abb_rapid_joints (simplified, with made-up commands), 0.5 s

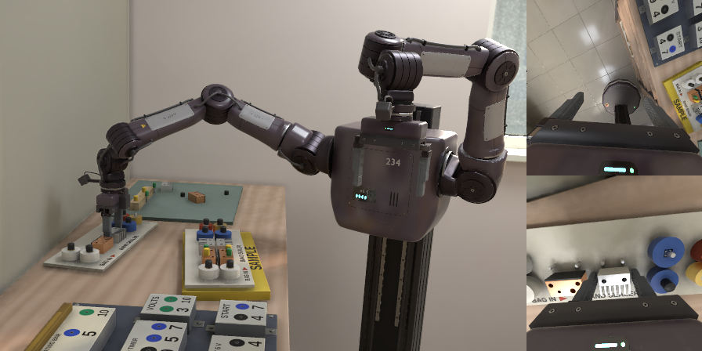R joints -30 120 -6 68 -62 38 153, 401 -657 29, 0 0 -100, -93 -36 0, 61. L joints 157 5 -142 76 -84 72 130, 493 137 318, 0 0 -100, 0 -100 0, 110. Torso joints 613. Base. Camera 1520 465 560, -84 -49 -22, -51 86 5
T_ROB_R: MoveAbsJ [-29.7,119.5,-5.6,67.5,-62.5,37.8,152.7], v10, fine, tool0;
T_ROB_R: g_MoveTo 61.3;
T_ROB_L: MoveAbsJ [156.5,5.5,-142.4,75.9,-84.0,71.6,130.2], v10, fine, tool0;
T_ROB_L: g_MoveTo 110.0;
Set_torso [612.6];
Set_base [0.0,0.0,0.0];

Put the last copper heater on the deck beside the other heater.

T_ROB_R: MoveAbsJ [-24.4,122.7,-8.4,66.6,-67.5,41.4,148.7], v100, fine, tool0;
T_ROB_R: g_MoveTo 75.3;
T_ROB_L: MoveAbsJ [156.6,5.5,-142.3,75.9,-84.0,71.6,130.2], v10, fine, tool0;
Set_base [0.0,-0.1,0.0];
